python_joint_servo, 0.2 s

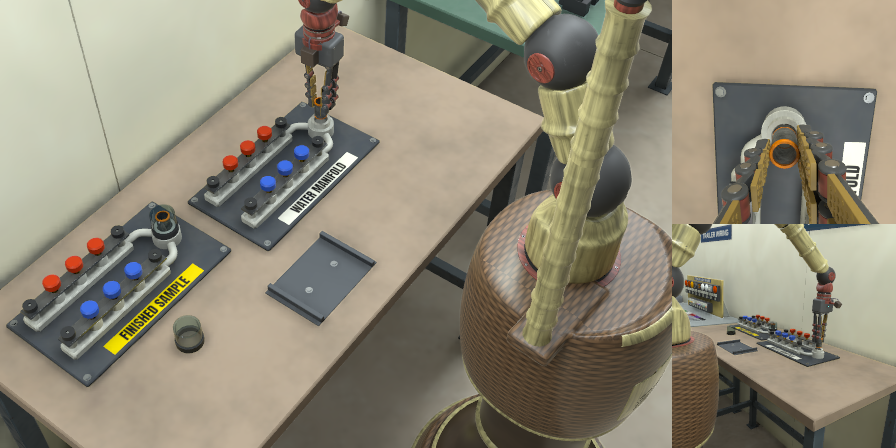R joints 3 26 29 77 0 47 -104, 677 -35 980, 0 0 -100, -98 -18 0, 26. Torso joints 286. Base. Camera -358 1042 2297, 44 -48 -76, -74 -67 0
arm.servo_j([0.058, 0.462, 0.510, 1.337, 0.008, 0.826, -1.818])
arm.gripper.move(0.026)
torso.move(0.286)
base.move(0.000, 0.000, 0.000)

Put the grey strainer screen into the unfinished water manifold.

arm.servo_j([0.057, 0.470, 0.513, 1.333, 0.007, 0.820, -1.809])
arm.gripper.move(0.023)
